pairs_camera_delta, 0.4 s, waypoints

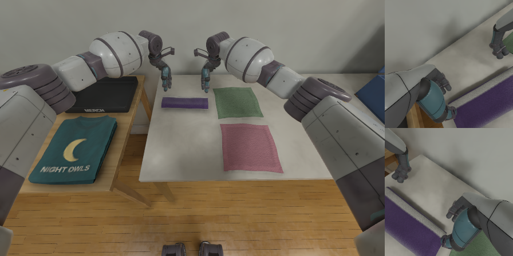R 78 -238 841, -4 88 48, -7 -48 87, 50, tips 21 23 153, 30 93 155, 6 93 155. L -152 -246 843, 4 87 48, -7 49 -87, 47, tips 21 -25 153, 30 -92 154, 6 -92 154. Base. Head 0 54. Camera 624, 0 -58 -81

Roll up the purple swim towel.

R: position x=-4 y=+4 z=-7 rotation rx=+5.8 ry=+0.1 rz=-0.2 grip=+8 thumb thumb_x=+0 thumb_y=-4 thumb_z=+0 index index_x=+0 index_y=+4 index_z=+0 middle middle_x=+0 middle_y=+3 middle_z=+0 | L: position x=+2 y=+5 z=-6 rotation rx=+6.1 ry=-0.1 rz=+0.1 grip=+9 thumb thumb_x=+1 thumb_y=+4 thumb_z=+0 index index_x=+0 index_y=-4 index_z=+0 middle middle_x=+0 middle_y=-4 middle_z=+0 | base forward=+0 left=+0 turn_left=+0.0 | head pan=+0.0 tilt=+0.1
